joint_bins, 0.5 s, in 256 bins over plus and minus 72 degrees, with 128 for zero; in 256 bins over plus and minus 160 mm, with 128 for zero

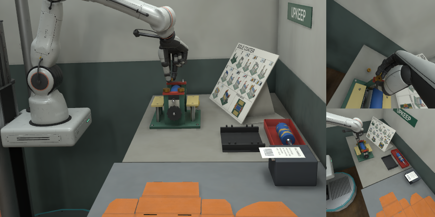R joints 1 8 106 21 76 -118, 551 138 168, 1 3 -100, 21 98 3, 16, tips 21 48 176, 34 86 177, 9 86 178, -14 61 80, -31 59 73. Torso joints 441. Base. Camera 669 -1569 532, -9 96 -28, 100 8 -5

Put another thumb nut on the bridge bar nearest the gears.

126 118 140 137 103 160 41 127 117 130 129 135 129 128 135 130 128 128 128 128 128 128 128 128 128 128
